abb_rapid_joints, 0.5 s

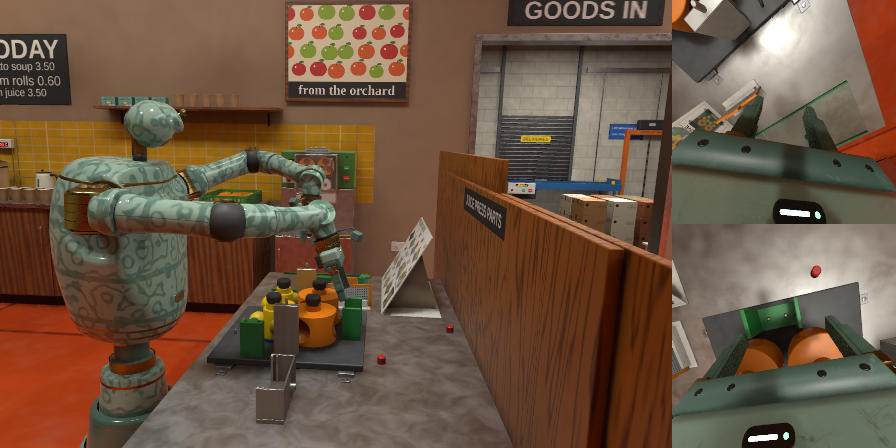R joints 93 5 -93 63 -135 91 33, 617 -20 1021, 34 -2 -94, 0 -100 2, 108. L joints 125 53 -124 98 -99 95 -129, 474 317 1084, -5 -3 -100, -67 74 1, 56. Torso joints 375. Base. Camera 695 -1275 1418, -8 98 -17, 100 8 2
T_ROB_R: MoveAbsJ [92.6,5.4,-92.9,62.5,-135.5,91.2,32.7], vmax, fine, tool0;
T_ROB_R: g_MoveTo 108.4;
T_ROB_L: MoveAbsJ [124.9,52.9,-124.3,97.9,-99.2,94.7,-129.1], vmax, fine, tool0;
T_ROB_L: g_MoveTo 56.3;
Set_torso [375.1];
Set_base [0.0,0.0,0.0];

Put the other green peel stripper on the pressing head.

T_ROB_R: MoveAbsJ [99.8,23.7,-91.0,93.3,-135.8,101.8,38.6], vmax, fine, tool0;
T_ROB_L: MoveAbsJ [115.6,50.0,-120.3,81.7,-94.5,91.1,-103.7], vmax, fine, tool0;
T_ROB_L: g_MoveTo 60.3;
Set_base [0.1,-0.2,0.0];
